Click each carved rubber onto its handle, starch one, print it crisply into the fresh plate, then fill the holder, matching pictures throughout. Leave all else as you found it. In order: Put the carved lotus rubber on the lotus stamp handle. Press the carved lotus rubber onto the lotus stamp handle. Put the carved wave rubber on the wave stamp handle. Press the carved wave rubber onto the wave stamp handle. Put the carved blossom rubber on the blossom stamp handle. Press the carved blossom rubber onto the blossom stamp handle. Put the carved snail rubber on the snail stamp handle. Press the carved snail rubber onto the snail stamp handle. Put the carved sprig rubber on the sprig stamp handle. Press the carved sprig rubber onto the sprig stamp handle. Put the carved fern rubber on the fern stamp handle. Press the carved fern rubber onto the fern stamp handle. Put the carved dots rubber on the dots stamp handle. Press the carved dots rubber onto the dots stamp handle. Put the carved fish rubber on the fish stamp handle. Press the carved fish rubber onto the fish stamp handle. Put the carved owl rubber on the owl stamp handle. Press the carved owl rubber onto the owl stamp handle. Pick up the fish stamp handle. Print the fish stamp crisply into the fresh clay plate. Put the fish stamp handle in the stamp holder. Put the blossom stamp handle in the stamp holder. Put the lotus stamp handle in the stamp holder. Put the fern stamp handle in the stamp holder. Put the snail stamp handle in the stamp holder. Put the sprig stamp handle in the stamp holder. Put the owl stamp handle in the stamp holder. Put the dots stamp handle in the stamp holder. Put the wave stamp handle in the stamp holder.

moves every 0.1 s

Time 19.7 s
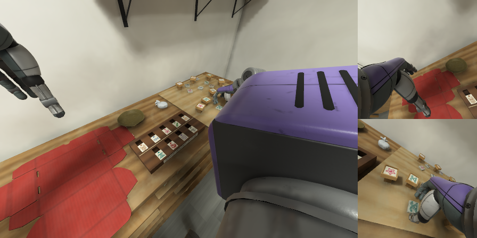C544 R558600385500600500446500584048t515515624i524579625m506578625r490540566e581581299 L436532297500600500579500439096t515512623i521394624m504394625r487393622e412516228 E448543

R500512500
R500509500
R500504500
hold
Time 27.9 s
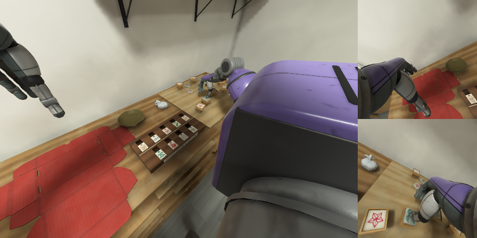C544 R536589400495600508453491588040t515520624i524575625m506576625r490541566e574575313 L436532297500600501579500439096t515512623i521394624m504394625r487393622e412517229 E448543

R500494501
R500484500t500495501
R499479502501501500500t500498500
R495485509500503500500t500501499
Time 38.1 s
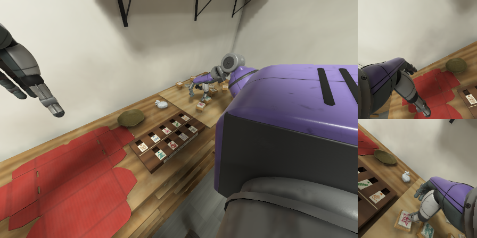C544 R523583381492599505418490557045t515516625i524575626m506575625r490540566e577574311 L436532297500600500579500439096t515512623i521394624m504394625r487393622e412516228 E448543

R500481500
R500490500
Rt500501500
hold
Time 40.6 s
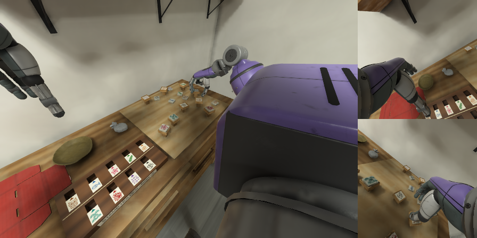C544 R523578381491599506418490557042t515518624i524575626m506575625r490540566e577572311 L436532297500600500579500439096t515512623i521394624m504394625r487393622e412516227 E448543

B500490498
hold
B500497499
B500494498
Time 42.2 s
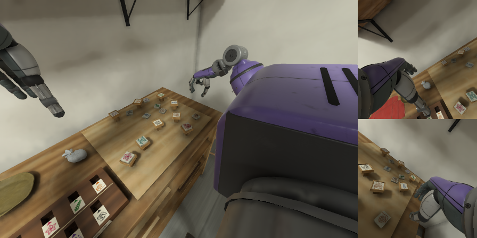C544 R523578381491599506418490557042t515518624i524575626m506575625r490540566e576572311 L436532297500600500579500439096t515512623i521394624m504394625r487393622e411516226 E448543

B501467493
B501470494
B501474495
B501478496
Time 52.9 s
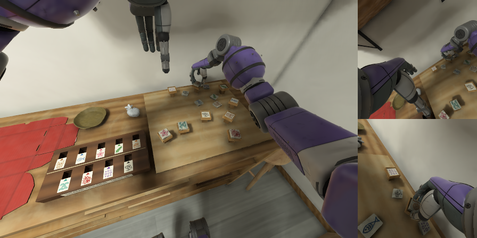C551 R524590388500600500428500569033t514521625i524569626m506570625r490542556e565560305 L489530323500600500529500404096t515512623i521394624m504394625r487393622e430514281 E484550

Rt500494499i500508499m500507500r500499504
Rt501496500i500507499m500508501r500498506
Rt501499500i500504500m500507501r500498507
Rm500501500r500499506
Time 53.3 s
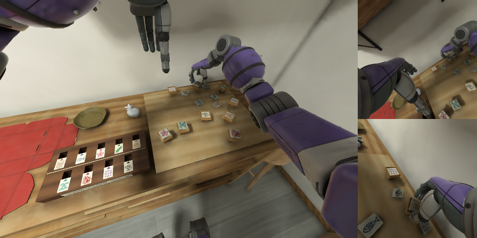C551 R524590387500600500428500569045t515517624i524576626m506578625r490540562e565561305 L489530323500600500529500404096t515512623i521394624m504394625r487393622e430514281 E484550

R499494500502501501500i500499500m500498500r500500504
R499486501504501503500m500497500
R496483505505500505500
R490487513505500506500
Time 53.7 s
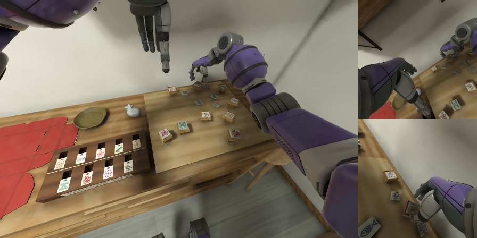C551 R523586388496600504429495570042t515518624i524575626m506576625r490540565e566561305 L489530323500600500528500404096t515512623i521394624m504394625r487393622e430514281 E484550

R487495515504500504500
R492502510502500502500
R498508502
R501513500
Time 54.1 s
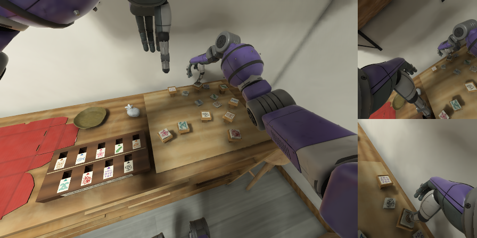C551 R520586393492599507429489570042t515518624i524575626m506575625r490540565e562560306 L489530323500600500528500404096t515512623i521394624m504394625r487393622e430514281 E484550

R501515499r500500501
R501519499
R501521499
Rt499499501
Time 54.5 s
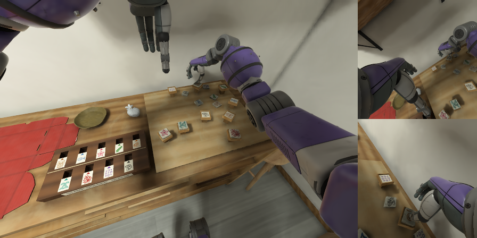C550 R520587393492599508429489570041t516520624i524575626m506575625r490540566e562560306 L489530323500600500528500404096t515512623i521394624m504394625r487393622e430514282 E484550

R500520500t499498501
hold
Rt499497501
R500513500
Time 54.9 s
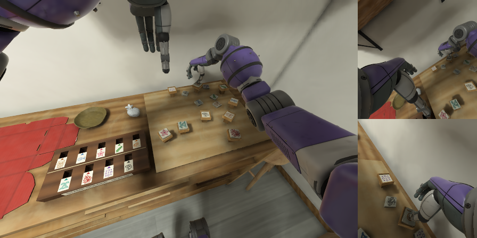C550 R520587393493599507429490570041t515520624i524575626m506575625r490540566e562560307 L489530323500600500528500404096t515512623i521394624m504394625r487393622e430514282 E484550

R500502500
R500490501t499496502
R500480501
R498478498501498501500t500499500
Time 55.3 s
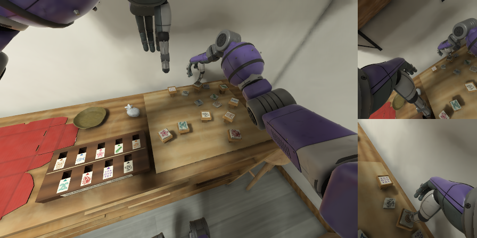C551 R520583392493599507429490570044t514516625i524575626m506575625r490540566e562558306 L489530323500600500529500404096t515512623i521394624m504394625r487393622e430514281 E484550

R495488494500493499500t501502499
R489500491499486497500
R483511486498480496500
R480518483497476496500
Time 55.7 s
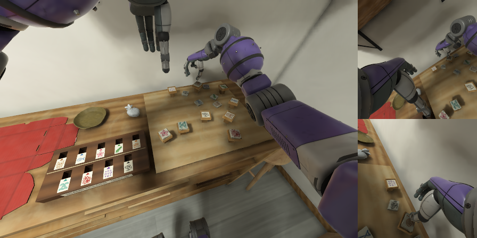C551 R517581390495600506420492560042t515518624i524575626m506575625r490540566e560556308 L489530323500600500529500404096t515512623i521394624m504394625r487393622e430514281 E484550

R480520483497475495500
R483521486497480496500
R490524491498488498500
R495521496499494499500
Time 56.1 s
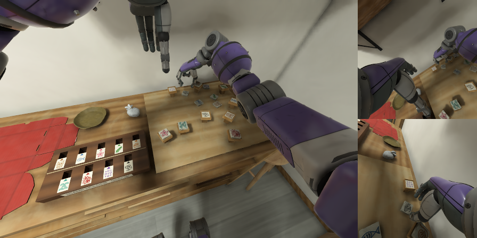C551 R510589383499600501405499532042t515518624i524575626m506575625r490540566e554555309 L489530323500600500529500404096t515512623i521394624m504394625r487393622e430514281 E484550

R499511499
hold
hold
hold
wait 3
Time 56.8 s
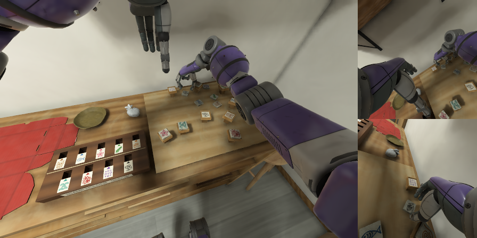C551 R509593382500600500404500530042t515518624i524575626m506575625r490540566e553556309 L489530323500600500528500404096t515512623i521394624m504394625r487393622e430514281 E484550

R501503500t500498500i500502500m500502500
R501507500
R501511501
R500513500
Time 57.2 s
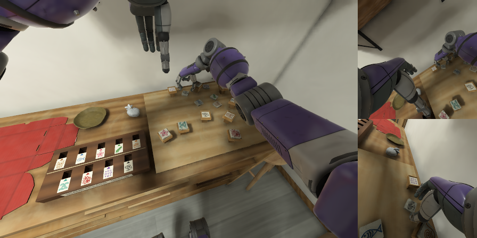C551 R510596383500600500405500530045t515517624i524577626m506577625r490540566e553556309 L489530323500600500529500404096t515512623i521394624m504394625r487393622e430514281 E484550

R500512500
R500510500
R500507501
R500505500
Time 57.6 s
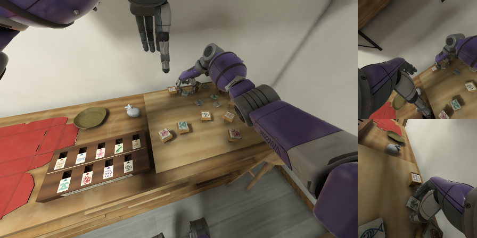C551 R510600383500600500404500530046t515517624i524577626m506577625r490540566e553557308 L489530323500600500529500404096t515512623i521394624m504394625r487393622e430514281 E484550

hold
hold
hold
Rt500505500i500494500m500495500
hold
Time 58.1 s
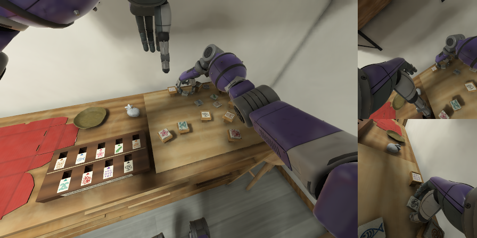C551 R510601383500600500404500530041t515519624i524574626m506575625r490540566e553558308 L489530323500600500529500404096t515512623i521394624m504394625r487393622e430514281 E484550

Rt500505500i500494500m500495500
Rt500504500i500494500m500495500
Rt500504500i500494500m500495500
Rt500504500i500494500m500495500
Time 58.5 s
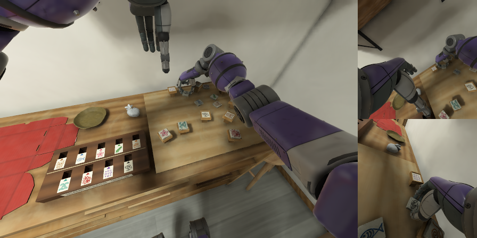C551 R510601383500600500405500530031t515522625i524569626m506569626r490540566e553558308 L489530323500600500528500404096t515512623i521394624m504394625r487393622e430514281 E484550

Rt500501500i499498500m500499500
Rt501509498i499495498m500497498r500500499
Rt501517496i498492497m500494497r500500497
Rt502521494i499489497m500491497
Rr500500497
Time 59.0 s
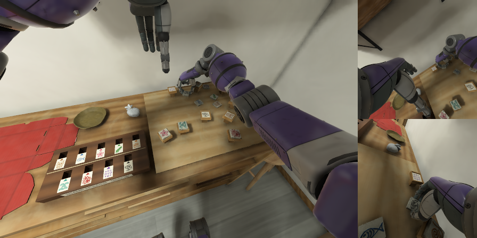C551 R510601383500600500405500530029t515524624i524567625m507568625r490540564e553558308 L489530323500600500528500404096t515512623i521394624m504394625r487393622e430514281 E484550

Ri499489497m499491497r500500497
Rm499490497
Rr500500497
hold
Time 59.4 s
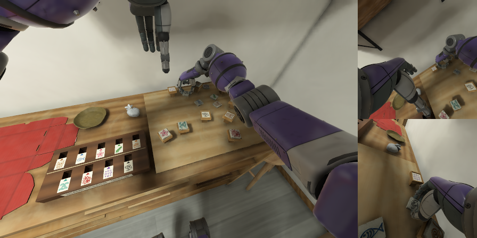C551 R510601383500600500405500530028t515524624i524567625m506568625r490540561e553558308 L489530323500600500529500404096t515512623i521394624m504394625r487393622e430514281 E484550

Rt502520495r500501497
hold
hold
R501489498m500491497r500501498
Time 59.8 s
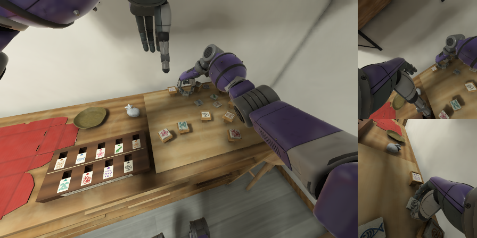C551 R510601383500600500405500530028t515524624i524567625m506568625r490541558e553558308 L489530323500600500529500404096t515512623i521394624m504394625r487393622e430514281 E484550

R503478493500499500500
R509474478500497500500
R515477461499494500500
R519481450499492500500
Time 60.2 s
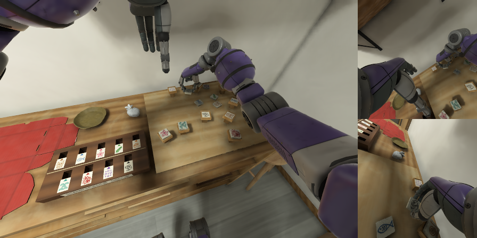C551 R513591374500600501403500526029t515524624i524567625m507568625r490542556e562563305 L489530323500600500528500404096t515512623i521394624m504394625r487393622e430514281 E484550

R521484446499491500500
R521486443499491500500e542516475
R522486443499491501500e540512474
R520486447499492501500
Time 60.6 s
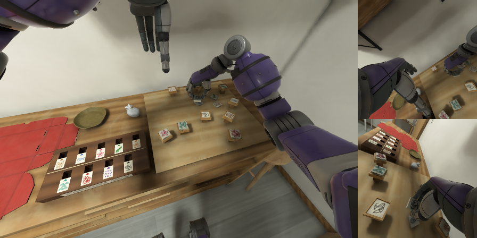C551 R521586354500600501401500515029t515524624i524567625m507568625r490542556e578570294 L489530323500600500528500404096t515512623i521394624m504394625r487393622e430514281 E484550

R518489453499492500500
R513497464499494500500
R509504476498496500500
R505505488
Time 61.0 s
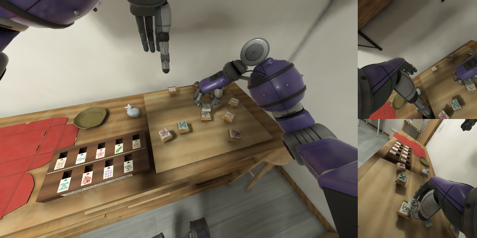C551 R527583336500600501400500506029t515524624i524567625m507568625r490542556e588573286 L489530323500600500528500404096t515512623i521394624m504394625r487393622e430514281 E484550

R502502496499499500500
hold
R499500500
hold
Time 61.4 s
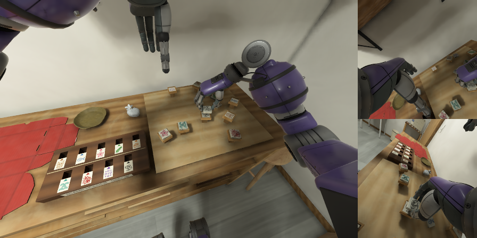C551 R528584335500600500400500505029t515524624i524567625m507568625r490542556e588573286 L489530323500600500529500404096t515512623i521394624m504394625r487393622e430514281 E484550

hold
hold
R500503500
R500506500
R500510500
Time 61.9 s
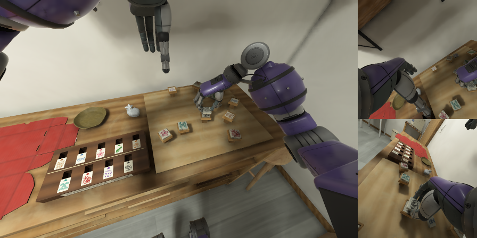C551 R528585335500600500400500505029t515524624i524567625m507568625r490542556e588573285 L489530323500600500528500404096t515512623i521394624m504394625r487393622e430514281 E484550

R500511500
R500510500
R500509500
R500506500
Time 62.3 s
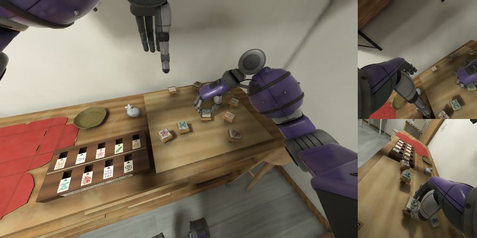C551 R528590335500600500400500505028t515524624i524567625m507568625r490542556e589575284 L489530323500600500528500404096t515512623i521394624m504394625r487393622e430514281 E484550

R500504500
hold
hold
R500500500
hold
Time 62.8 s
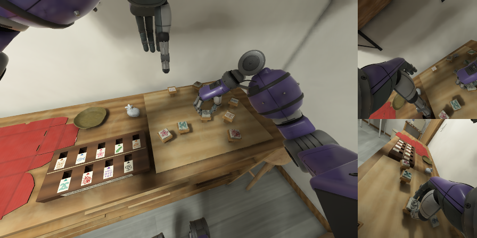C551 R528590335500600500400500505028t515524624i524567625m507567625r490542556e589575283 L489530323500600500528500404096t515512623i521394624m504394625r487393622e430514281 E484550

hold
hold
Rt503518495i499491498m499492497r500501500
R500501500t501507499i499496499m500497499
R501502500t500499500i500501500m500501500r500499500
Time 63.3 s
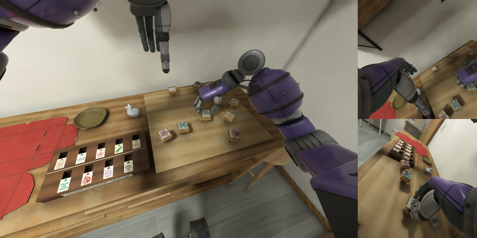C551 R528590335500600500400500505029t515524624i524567625m506568625r490543556e589575283 L489530323500600500529500404096t515512623i521394624m504394625r487393622e430514281 E484550

Ri500501500r500499500
Rt500499500i500502500m500502501
Rt500498500i500502500m500503501
Rt500496500i500505500m500506501
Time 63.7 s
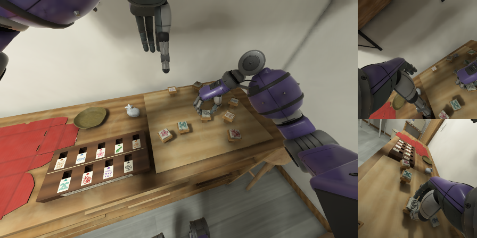C551 R528590335500600500400500505033t515521624i524569625m507569625r490542556e589575283 L489530323500600500528500404096t515512623i521394624m504394625r487393622e430514281 E484550

Rt500496500i500505500m500508501r500499505
Rt500498500m500507500
R500501500m500505500r500499506
Rm500501500r500499505
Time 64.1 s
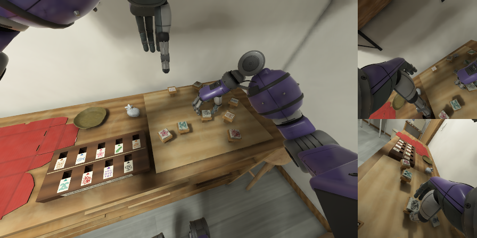C551 R528590335500600500400500505043t515518624i524575626m507577625r490541561e589575283 L489530323500600500529500404096t515512623i521394624m504394625r487393622e430514281 E484550

R499492500500500502500m500498500r500500504
R498483500500500505500r500500503
R490482499500500507500
R481489498500500507500
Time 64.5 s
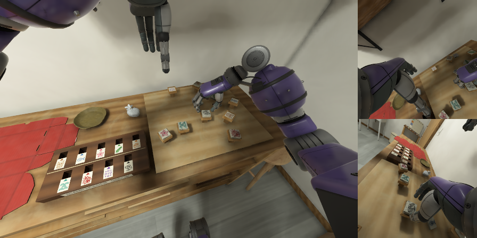C551 R526585335494600500400494505042t515518624i524575626m506576625r490540566e588575284 L489530323500600500528500404096t515512623i521394624m504394625r487393622e430514281 E484550

R482498498500500505500
R492504499
R499510499500500501500
R501512500
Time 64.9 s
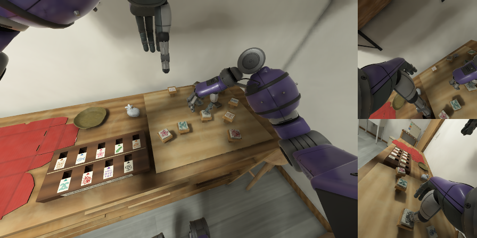C551 R521586334490599500401490505042t515518624i524575626m506576625r490540566e586577284 L489530323500600500528500404096t515512623i521394624m504394625r487393622e430514281 E484550

R501512500
R501515500
R500516500
hold
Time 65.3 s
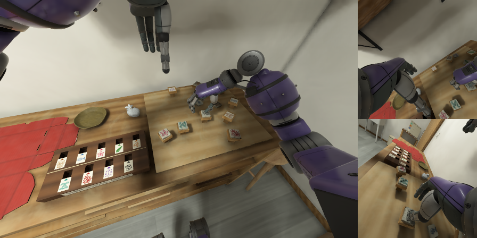C550 R522587335490600501401490505040t516520623i524575626m506576625r490540566e587577284 L489530323500600500528500404096t515512623i521394624m504394625r487393622e430514282 E484550

hold
R499505500t499497502
R499496500
R499486501t499496501
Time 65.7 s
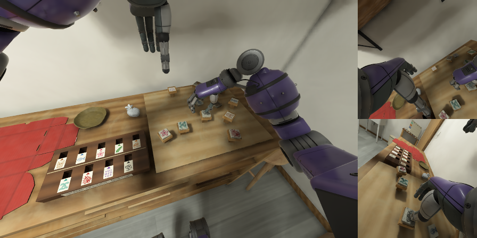C551 R522587334491600500400491505041t515520624i524575626m506576625r490540566e587576284 L489530323500600500529500404096t515512623i521394624m504394625r487393622e430514281 E484550

R501478501t500498500
R504481506500503501500t501500500
R509490514500507499500t501501500
R516502525499512498500
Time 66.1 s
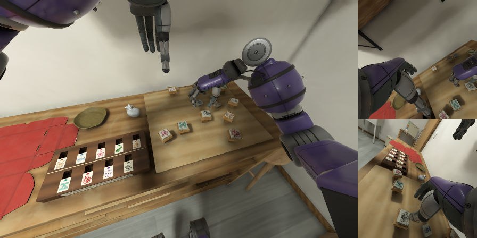C551 R523580337490600500401490509043t515517625i524575626m506576625r490540566e587573287 L489530323500600500529500404096t515512623i521394624m504394625r487393622e430514281 E484550

R522508534499517498500t500501499
R526513541499520497500
R527514543499521497500
R527514544499522496500
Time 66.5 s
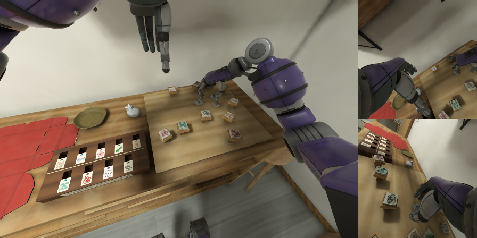C551 R532583350494600500405494531042t515518624i524575626m507576625r490540566e587571288 L489530323500600500528500404096t515512623i521394624m504394625r487393622e430514281 E484550

R527513543500522496500
R525513540500520496500
R522512536500517497500
R515514525500512498500
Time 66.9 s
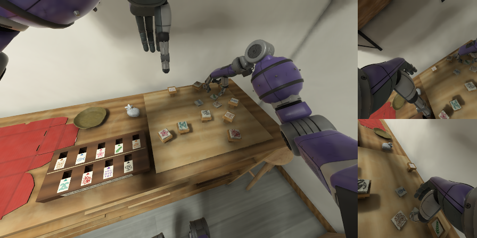C551 R543589367498600500418499557042t515518624i524575626m507576625r490540566e585568292 L489530323500600500529500404096t515512623i521394624m504394625r487393622e430514281 E484550

R510515516500508498500
R505511507501504499500
hold
hold
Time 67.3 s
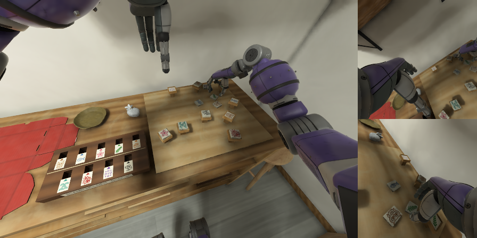C551 R547594373500600500424500565042t515518624i524575626m507576625r490540566e584568292 L489530323500600500529500404096t515512623i521394624m504394625r487393622e430514281 E484550

hold
hold
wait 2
R500505501t500498500i499503500m500502500
R500511501
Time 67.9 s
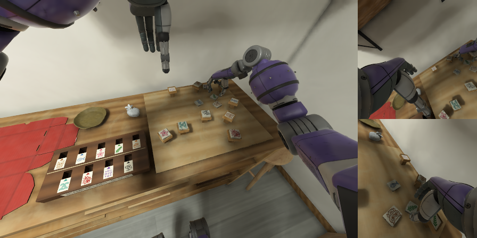C551 R547595373500600500424500565044t515517624i524576626m507577625r490540566e584569292 L489530323500600500528500404096t515512623i521394624m504394625r487393622e430514281 E484550

R500515500i500502500
R500514500
R500512500
R500509500
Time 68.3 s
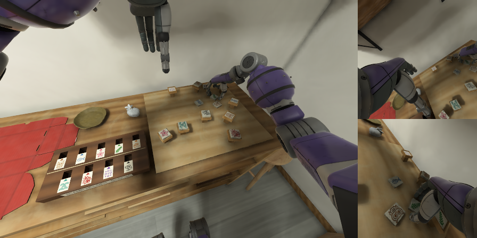C551 R547600373500600500424500565046t515516624i524577625m507577625r490540566e584571291 L489530323500600500528500404096t515512623i521394624m504394625r487393622e430514281 E484550

hold
R500501500
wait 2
Rt500505500i500495500m500495500
hold
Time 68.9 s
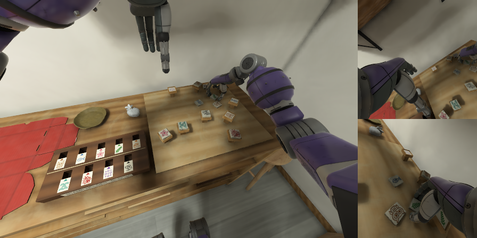C551 R547601373500600500424500565041t515519624i524575626m507575625r490540566e584571291 L489530323500600500528500404096t515512623i521394624m504394625r487393622e430514281 E484550

Rt500505500i500495500m500495500
Rt500504500i500494500m500495500
Rt500503500m500495500
Rt500503500i500494500m500495500
